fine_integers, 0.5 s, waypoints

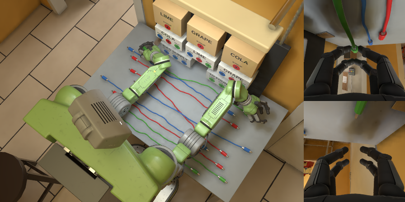R 620 -406 95, 15 -68 -72, 97 22 -1, 28, tips 18 -22 147, 18 22 147, -18 22 147, -18 -22 147. L 612 327 68, 32 76 -56, -92 38 0, 11, tips 18 14 146, 18 -13 146, -18 -5 143, -18 5 143. Base. Camera -9 -361 1571, 24 28 -93, 60 -79 -9
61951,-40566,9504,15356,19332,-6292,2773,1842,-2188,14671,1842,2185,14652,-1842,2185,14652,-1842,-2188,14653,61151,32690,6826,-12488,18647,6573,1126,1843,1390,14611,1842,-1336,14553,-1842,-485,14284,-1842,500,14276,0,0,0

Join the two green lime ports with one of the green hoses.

61991,-40566,9483,15348,19336,-6289,2767,1842,-2189,14675,1842,2150,14670,-1842,2151,14670,-1842,-2151,14670,56578,21109,8109,-8612,20269,4615,0,1859,-1851,12599,1842,2758,11749,-1842,2839,11868,-1842,-2830,11857,-12,1,0
